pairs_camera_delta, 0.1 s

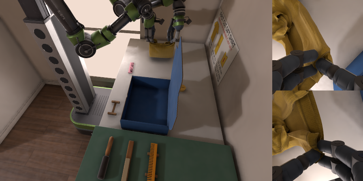R 92 -306 929, 16 68 72, -42 70 -57, 0, tips 0 -5 142, 12 8 145, -12 6 144. L 209 -296 918, -12 62 77, 26 77 -58, 0, tips 0 6 141, 12 -8 144, -12 -7 144. Base. Camera 730, -2 -65 -76

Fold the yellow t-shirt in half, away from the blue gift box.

R: position x=-1 y=+5 z=-5 thumb thumb_x=+0 thumb_y=+17 thumb_z=-9 index index_x=+0 index_y=-17 index_z=-8 middle middle_x=+0 middle_y=-14 middle_z=-7 | L: position x=-1 y=+5 z=-5 thumb thumb_x=+0 thumb_y=-16 thumb_z=-9 index index_x=+0 index_y=+14 index_z=-7 middle middle_x=+0 middle_y=+14 middle_z=-7 | base forward=+0 left=+0 turn_left=+0.0
